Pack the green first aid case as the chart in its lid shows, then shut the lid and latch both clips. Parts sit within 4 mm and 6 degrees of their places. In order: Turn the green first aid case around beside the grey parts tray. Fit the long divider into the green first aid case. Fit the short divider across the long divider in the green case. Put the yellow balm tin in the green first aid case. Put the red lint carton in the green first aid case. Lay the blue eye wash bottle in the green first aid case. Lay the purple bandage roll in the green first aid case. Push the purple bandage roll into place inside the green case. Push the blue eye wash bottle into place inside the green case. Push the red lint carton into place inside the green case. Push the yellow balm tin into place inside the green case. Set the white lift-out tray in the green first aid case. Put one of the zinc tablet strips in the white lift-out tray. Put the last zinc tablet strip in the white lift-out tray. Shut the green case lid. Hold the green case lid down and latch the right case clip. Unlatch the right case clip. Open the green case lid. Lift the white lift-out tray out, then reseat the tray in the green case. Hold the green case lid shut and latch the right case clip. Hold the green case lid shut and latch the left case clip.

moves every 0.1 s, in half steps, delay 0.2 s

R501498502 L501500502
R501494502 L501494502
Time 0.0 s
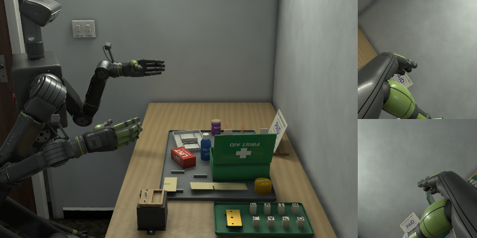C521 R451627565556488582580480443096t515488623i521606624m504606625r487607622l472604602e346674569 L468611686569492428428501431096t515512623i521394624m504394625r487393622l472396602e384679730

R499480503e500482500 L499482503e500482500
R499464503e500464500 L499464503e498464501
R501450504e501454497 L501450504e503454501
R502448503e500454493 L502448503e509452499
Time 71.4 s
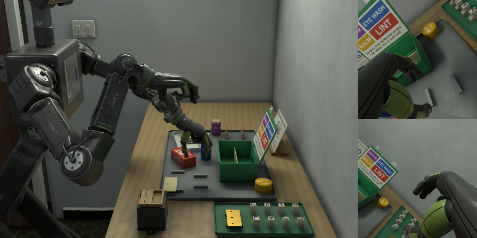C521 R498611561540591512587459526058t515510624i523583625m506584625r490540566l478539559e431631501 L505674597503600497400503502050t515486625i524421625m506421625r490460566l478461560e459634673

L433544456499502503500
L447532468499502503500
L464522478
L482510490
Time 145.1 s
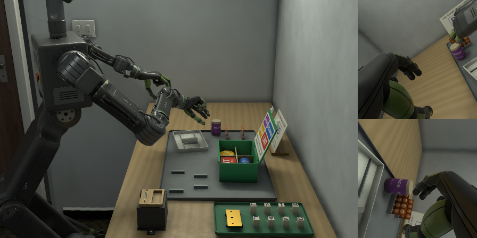C521 R522674698578561486521496598056t515511624i524582626m506582625r490540566l478539559e470647604 L476655733542591502409542497058t515490624i524417625m506417625r490460566l479461560e375606780

R495526551478482488500
R498516526487490494500
R500504507
hold
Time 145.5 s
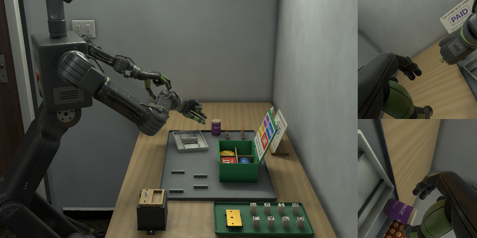C521 R522680710585550487508513599056t515511624i524582626m506582625r490540566l478539559e469645617 L476655733542591502409542497058t515490624i524417625m506417625r490460566l479461560e375606780

hold
hold
hold
hold
R499500496
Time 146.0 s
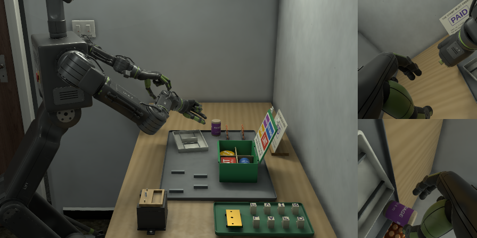C521 R522680710585551487508513599056t515511624i524582626m506582625r490540566l478539559e469644617 L476655733542591502409542497058t515490624i524417625m506417625r490460566l479461560e375606780

hold
R499498496
hold
hold
R511500498501500497500
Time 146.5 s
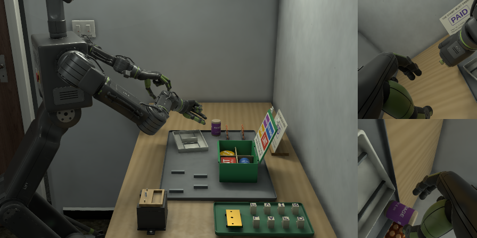C521 R522680710585551487508513599056t515511624i524582626m506582625r490540566l478539559e469645617 L476655733542591502409542497058t515490624i524417625m506417625r490460566l479461560e375606780

R522502497502500496500
R533506495502500496500
R540512495502500496500
R541516492
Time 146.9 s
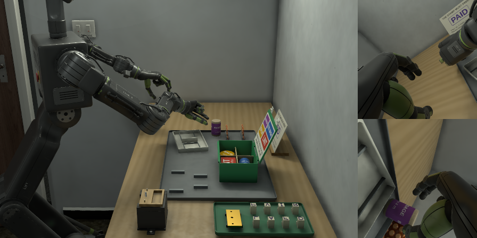C521 R527681710586549487508512599056t515511624i524582626m506582625r490540566l478539559e470644617 L476655733542591502409542497058t515490624i524417625m506417625r490460566l479461560e375606780

R533516492t500502500i499499500
R523510495t500506500i499497500m500498500
R514506496t500501500i499500500m499500500
Rt500505500i500497500m500497500
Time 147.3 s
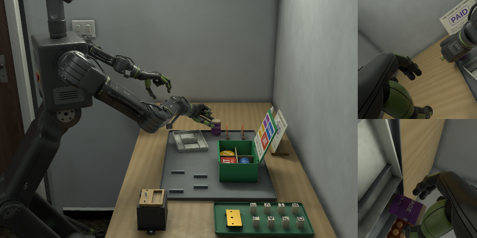C521 R534685709587548487508511599054t515513624i524581626m506582625r490540566l478539559e470643619 L476655733542591502409542497058t515490624i524417625m506417625r490460566l479461560e375606780

Rt500499500i500499500m500499500
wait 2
Rt500504500i500495500m500495500
hold
Ri500495500m500495500
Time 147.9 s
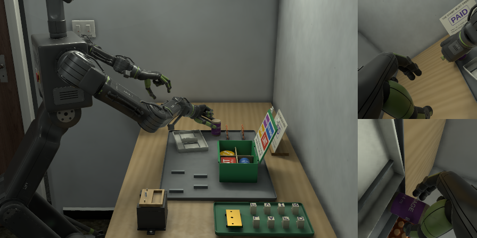C521 R535685709587548488508511599051t515514624i523579626m506580625r490540566l478539559e470643619 L476655733542591502409542497058t515490624i524417625m506417625r490460566l479461560e375606780

Rt500504500i500494500m500495500
Rt500504500i500494500m500495500
Rt500499500i500499500m500495500
Rm500495500
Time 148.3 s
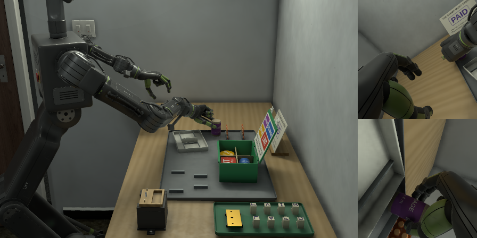C521 R535686709587548488508511599040t515518624i523573626m506573625r490540566l478539559e470643619 L476655733542591502409542497058t515490624i524417625m506417625r490460566l479461560e375606780

Rt500505499i500497499m500499499
Rt500510499i500494499m500499499r500500497l501500498
hold
Rm500498499l501500497
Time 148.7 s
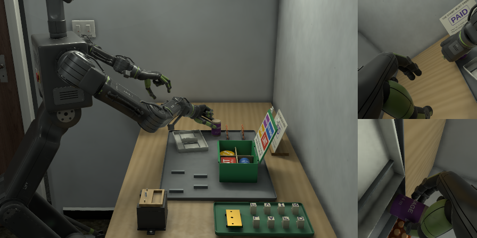C521 R535686709587548488508511599038t515518624i523571625m506571625r490540566l478539559e470643619 L476655733542591502409542497058t515490624i524417625m506417625r490460566l479461560e375606780

Rt501507499m500497499r500500497
Rl500500498
Rr500500497l500500498
hold
R499496498r500501498l500501498
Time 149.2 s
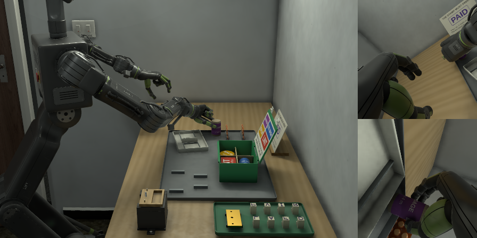C521 R535685709587548488508511599035t515520624i524571625m506571625r490540560l479539555e470643619 L476655733542591502409542497058t515490624i524417625m506417625r490460566l479461560e375606780

R499490498
R499482498
R498468494t501507499i499495499m500497500r499501498l500501499
R496456491503502501500e516486485
R490440481511506505500e517488472
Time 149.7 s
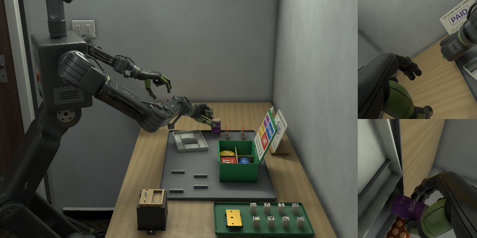C521 R535683709587548488508511599035t515521624i524570625m506571625r491541559l479540553e471642618 L476655733542591502409542497058t515490624i524417625m506417625r490460566l479461560e375606780

R485430469518512510500e513494462
R478420459525516512500e510498453
R472416451529518515500
R474414446531520518500
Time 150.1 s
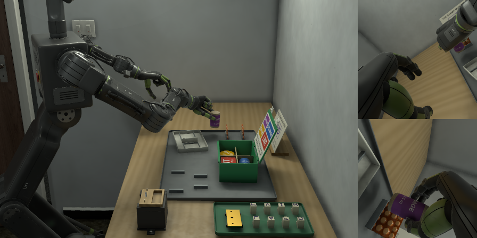C521 R532670704583554488514502599034t515521624i523570625m506570625r490542557l478541552e474641610 L476655733542591502409542497058t515490624i524417625m506417625r490460566l479461560e375606780

R477420443532520520500
R486432439534522518500
R496448433537524519500
R508464428539526522500
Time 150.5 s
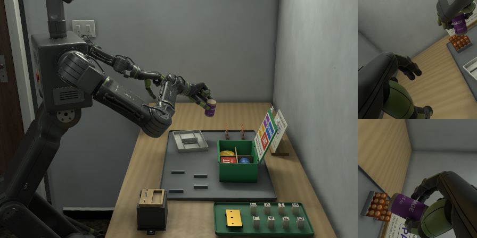C521 R527654693573567491528482594034t515521624i523570625m506570625r490542557l478541552e474642599 L476655733542591502409542497058t515490624i524417625m506417625r490460566l479461560e375606780

R516474422541526523500
R522480421541526523500
R524482420541528523500e479508442
R522484421541528523500
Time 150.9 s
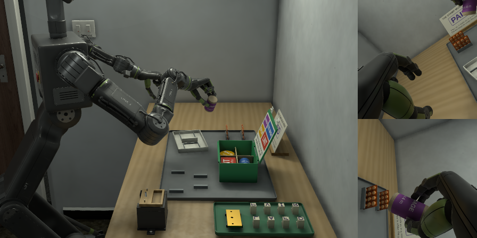C521 R529647678560580501549463579034t515521624i523570625m506570625r490542557l478541552e470645587 L476655733542591502409542497058t515490624i524417625m506417625r490460566l479461560e375606780

R522486421541526523500
R525492421541526523500
R529500424540526521500
R538518427537524519500
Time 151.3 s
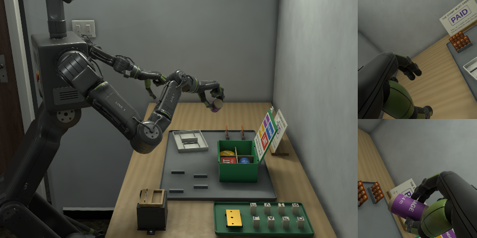C521 R534645661545587517571453553034t515521624i523570625m506570625r490542557l478541552e465646575 L476655733542591502409542497058t515490624i524417625m506417625r490460566l479461560e375606780

R546536431534522518500
R554550436531520518500
R556556439530518516500
R554556443528518513500t502507499r500501500
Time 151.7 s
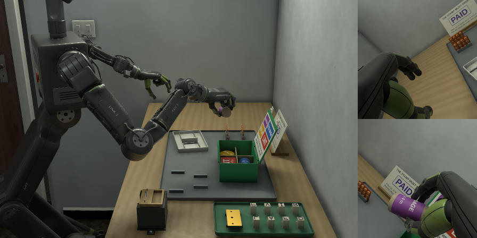C521 R543650647536587534585455527034t515521624i523570625m506570625r490542557l478541552e459649569 L476655733542591502409542497058t515490624i524417625m506417625r490460566l479461560e375606780

R547552448525518512500
R536540460521514510500
R523524473514508507500
R512510485
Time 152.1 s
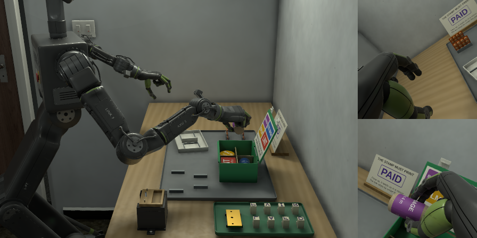C521 R554663636531583547592461507034t516521624i523570625m506570625r490542558l478541552e456651568 L476655733542591502409542497058t515490624i524417625m506417625r490460566l479461560e375606780

R503500493500502500500
hold
hold
hold
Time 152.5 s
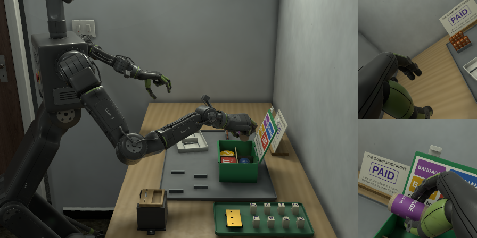C521 R557665634531581549593463503034t516521624i523570625m506570625r490542558l478541552e456650568 L476655733542591502409542497058t515490624i524417625m506417625r490460566l479461560e375606780

hold
R498498501
R497498502
R497496502
hold
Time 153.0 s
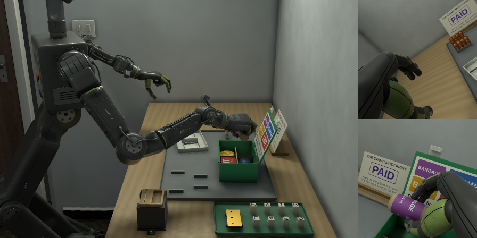C521 R557665634531581549593463503034t516521624i523570625m506570625r490542558l478541552e456651568 L476655733542591502409542497058t515490624i524417625m506417625r490460566l479461560e375606780

hold
hold
R499504498501498494500
R499512496501498490500
R499522496500498488500
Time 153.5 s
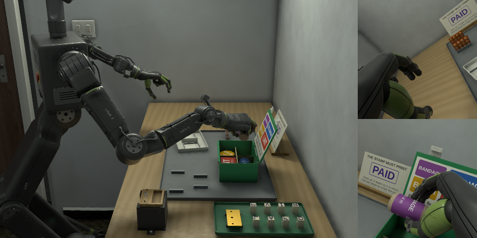C521 R557665634532581550592462504034t516521624i523570625m506570625r490542558l478541552e456651568 L476655733542591502409542497058t515490624i524417625m506417625r490460566l479461560e375606780

R499532496500496488500
R499540498t500507499
R501544497501500497500
R500540500
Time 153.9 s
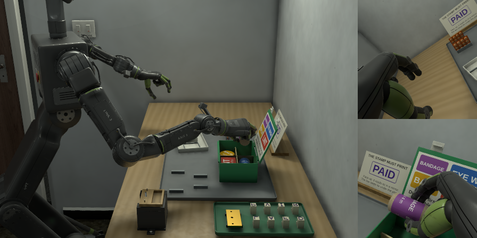C521 R557672633536579550589455506034t516521624i523570625m506570625r490542558l478541552e453653568 L476655733542591502409542497058t515490624i524417625m506417625r490460566l479461560e375606780

R497534499
R497522499
R497512499
hold
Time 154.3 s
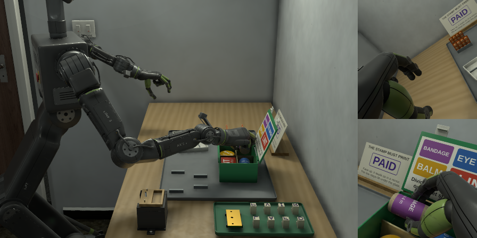C521 R557680633536578550589455505034t515521624i523570625m506570625r490542558l478541552e452654569 L476655733542591502409542497058t515490624i524417625m506417625r490460566l479461560e375606780

hold
hold
Rt500503500i500498500
R497496499t500499500i500499500m500499500
R494494499t500498500i500502500m500502500
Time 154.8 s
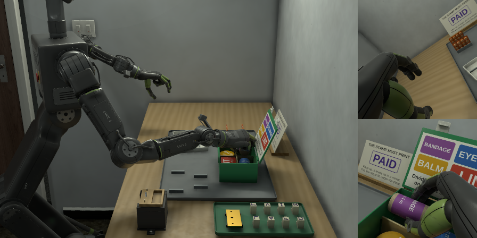C521 R557681634537578550589455505034t515521624i523570625m506570625r490542558l478541552e452654569 L476655733542591502409542497058t515490624i524417625m506417625r490460566l479461560e375606780

Rt500496500i500504500m500504500
R494496499m500504500
R494494499i500503500
R496486501
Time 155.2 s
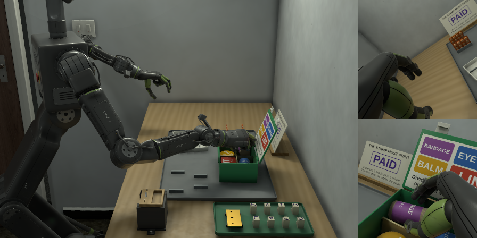C521 R557680633537578550589455505039t515519624i524573626m506573625r490542558l478541552e451655569 L476655733542591502409542497058t515490624i524417625m506417625r490460566l479461560e375606780

R497476499t500498500
R497458499t500501500i500501500m500502500r500500502l500500502
R496444501r500498503l501498503e509486485
R494440499i500501500r500497504l501498503e511484483
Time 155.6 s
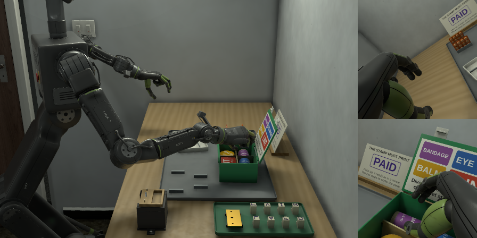C521 R556675633536578550589455505043t515517624i523574625m506574625r490542558l478541553e451654568 L476655733542591502409542497058t515490624i524417625m506417625r490460566l479461560e375606780

R494448499r500499503l500499502
R496466501r500500502l500500502
Rr500500502l500499502
Rr500500502l500500502
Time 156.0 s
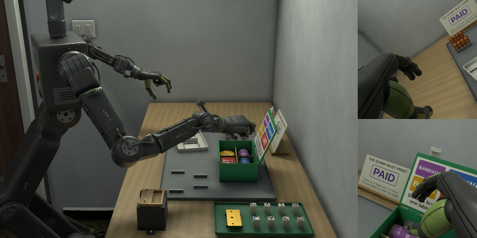C521 R555665633537578550589455505043t515518624i524575626m506576625r490540562l478539556e453652566 L476655733542591502409542497058t515490624i524417625m506417625r490460566l479461560e375606780

Rr500500502
R497498499500498500500r500500502l501500502
R497498495494494502500r500500502
R494500492486490504500
R488502486474484508500
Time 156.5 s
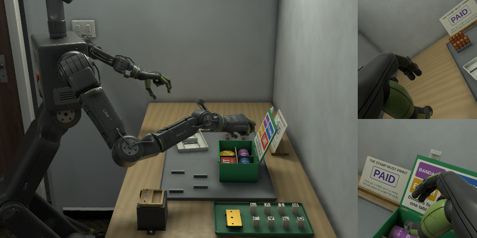C521 R555665633536579550589455506043t515518624i524575626m506576625r490540565l479539559e454650565 L476655733542591502409542497058t515490624i524417625m506417625r490460566l479461560e375606780

R485502484466478510500
R484502479461474514500
R482506476458472513500
R481504479458474513500
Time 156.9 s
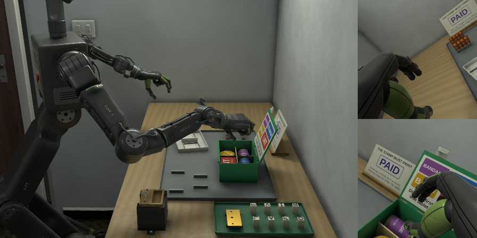C521 R553666630525590537589464527043t515518624i524575626m506576625r490540566l479539559e460640558 L476655733542591502409542497058t515490624i524417625m506417625r490460566l479461560e375606780

R482504483463476513500
R487502487471480510500
R491502489481488508500
R494500494491494504500
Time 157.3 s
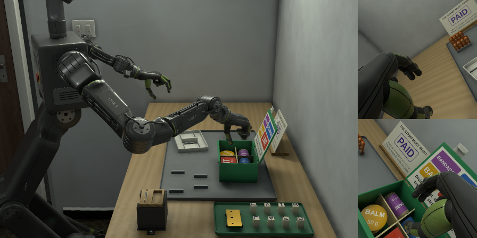C521 R549668625512599512584483551043t515518624i524575626m506576625r490540566l479539559e465633557 L476655733542591502409542497058t515490624i524417625m506417625r490460566l479461560e375606780

hold
hold
Ri500501500
Rt515506500i501510500m500504501r500500502
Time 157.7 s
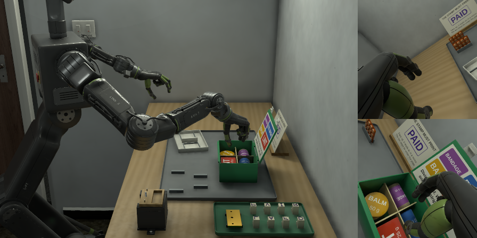C521 R548669623509599506582489555043t515518624i524575626m506576625r490540566l479539559e466632557 L476655733542591502409542497058t515490624i524417625m506417625r490460566l479461560e375606780

Rt541527493i502534495m500517503r500500517l500499504
Rt552549477i503552484m499552495r496527548l496508529
Rt538564461i502552476m498568479r491578547l487540544
Rt506563455i501536476m498558473r493598518l479577525
Rt488542469i500516486r496577489l480572502
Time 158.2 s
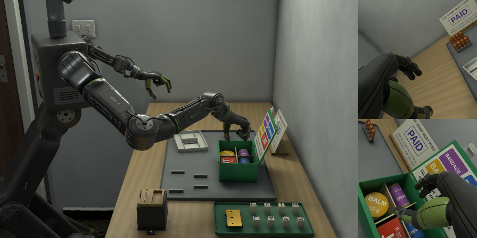C521 R548669623509599506583489555048t562550613i526616618m506609627r489548600l481540577e466632557 L476655733542591502409542497058t515490624i524417625m506417625r490460566l479461560e375606780

Rt485522484i500505496m499506494l493543487
Rt491505499i500496504m500492507r500510491l500513491
Rt496493509i501486513m500447524r502478513l503498502
Rt490485516i503482515m501402501r505423512l508459513
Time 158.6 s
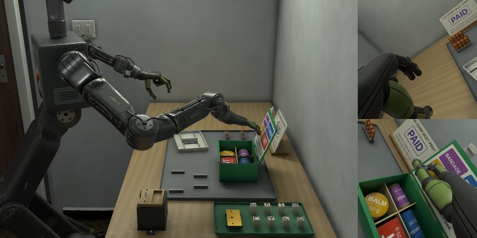C521 R548669623509599506583489555029t559602575i527642599m504651604r482639603l458615592e466632557 L476655733542591502409542497058t515490624i524417625m506417625r490460566l479461560e375606780

Rt481479516i503479514m501402459r507399475l516424492
Rt479483510m500439442r506424442l517428462
Rt486489506i500489506r503470444l515461454
Rt493497500i499492504l508493470
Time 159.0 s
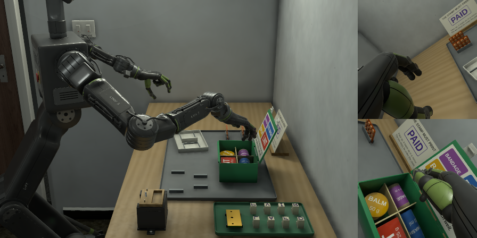C521 R548669623509599506583489555000t544586592i529620617m505545594r489549602l465555598e466632557 L476655733542591502409542497058t515490624i524417625m506417625r490460566l479461560e375606780

Rt498498501m500500493l501501490
R497500499m500501495l499501496
R497510499t500498501i500499500r500501499l500501497
R497526499l500500498
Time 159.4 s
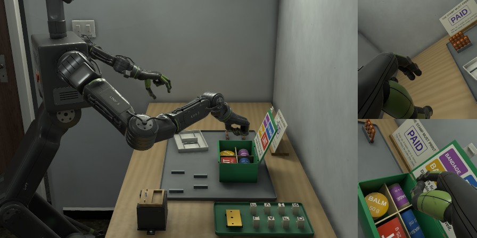C521 R548669623510599506583489555000t533580594i529610621m505540566r490537559l479537557e466632557 L476655733542591502409542497058t515490624i524417625m506417625r490460566l479461560e375606780

R497544499
R497556499499502498500
R496558501
R496552498
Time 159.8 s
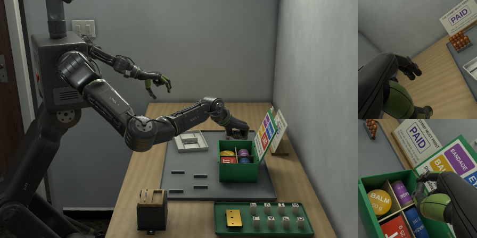C521 R548676623510599506583489555000t533578595i529610621m505540564r490538559l478537555e464635558 L476655733542591502409542497058t515490624i524417625m506417625r490460566l479461560e375606780

R497534499
R497518499
hold
R499500498
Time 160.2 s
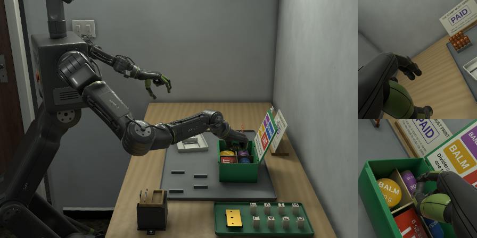C521 R548686623510599506583488555000t533578595i529610621m505540564r490538559l478537555e463638560 L476655733542591502409542497058t515490624i524417625m506417625r490460566l479461560e375606780

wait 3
R498498501
hold
R497500499
hold
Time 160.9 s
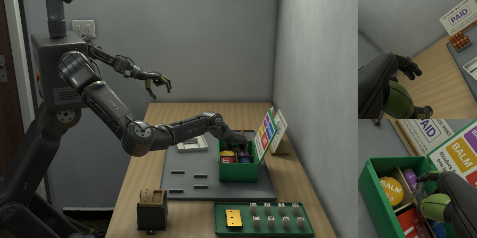C521 R548687623510599506583488555000t533578595i529610621m505540564r490538559l478537555e463638560 L476655733542591502409542497058t515490624i524417625m506417625r490460566l479461560e375606780

R498500501
hold
R499498503
R501498504
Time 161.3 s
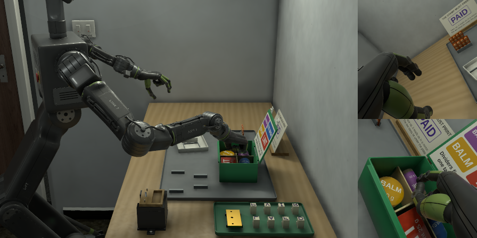C521 R548687624510599506583488555000t533578595i529610621m505540564r490538559l478537555e463638560 L476655733542591502409542497058t515490624i524417625m506417625r490460566l479461560e375606780

R499500506
R498500504i500500501
hold
hold
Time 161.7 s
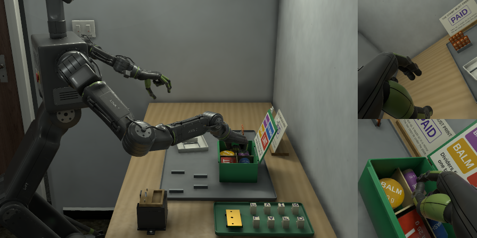C521 R548687624510599506583488555000t533578595i529610621m505540564r490538559l478537555e463639561 L476655733542591502409542497058t515490624i524417625m506417625r490460566l479461560e375606780

hold
R497492499i500498500
R497484499497500499500
R497472492496502501500i500499500
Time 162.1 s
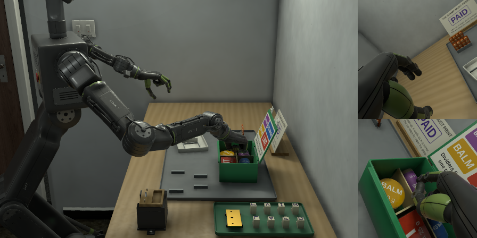C521 R548687624510599506583488555000t533578595i529610622m505540564r490538559l478537555e463639561 L476655733542591502409542497058t515490624i524417625m506417625r490460566l479461560e375606780

R493462483494506499500i500501499
R486466461488514500500
R479480442483520499500
R479492432478524500500
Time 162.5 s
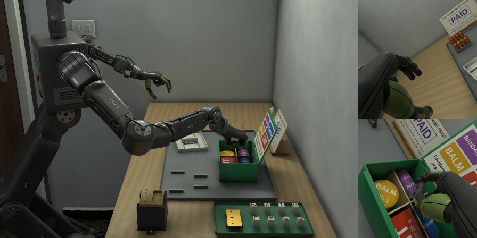C521 R547681620511599500586491551000t533578595i529609621m505540564r490538559l478537555e463636557 L476655733542591502409542497058t515490624i524417625m506417625r490460566l479461560e375606780

R479504432478522500500
R484514451486516500500
R490520473491510501500
R495516489
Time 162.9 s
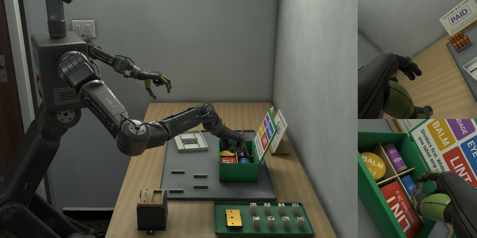C521 R543682606510598485592496538000t533578595i529610621m505540564r490538559l478537555e459634551 L476655733542591502409542497058t515490624i524417625m506417625r490460566l479461560e375606780

R498510497497502499500
R497504499
hold
hold
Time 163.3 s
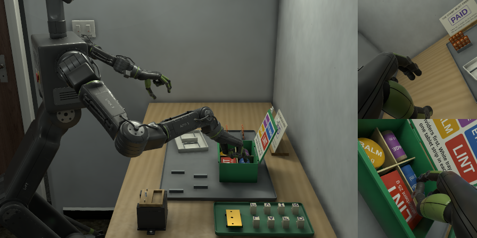C521 R543685605510598482593497536000t533578595i529610621m505540564r490538559l478537555e459635552 L476655733542591502409542497058t515490624i524417625m506417625r490460566l479461560e375606780

hold
hold
hold
hold
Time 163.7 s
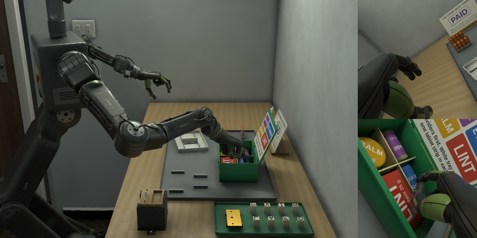C521 R543685605510598482593497536000t533578595i529610621m505540564r490538559l478537555e459635552 L476655733542591502409542497058t515490624i524417625m506417625r490460566l479461560e375606780

hold
R498500501
hold
R497502499
Ri500499501
R499502498
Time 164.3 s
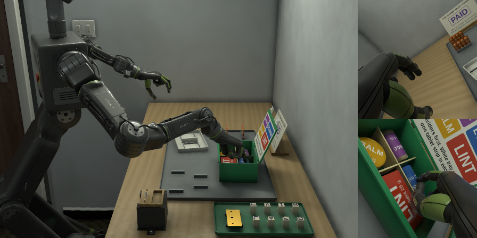C521 R543685605510598483593497536000t533578595i528610621m505540564r490538559l478537555e459635552 L476655733542591502409542497058t515490624i524417625m506417625r490460566l479461560e375606780

R500502500i501499501
R503500501
R506500501
R506502501
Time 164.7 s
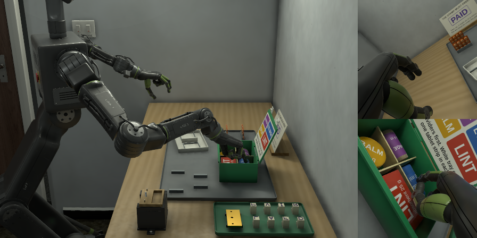C521 R543685605510598483593497536000t533578595i529611621m505540564r490538559l478537555e459635552 L476655733542591502409542497058t515490624i524417625m506417625r490460566l479461560e375606780

R506502501
R506500501
R506500501
R506500501
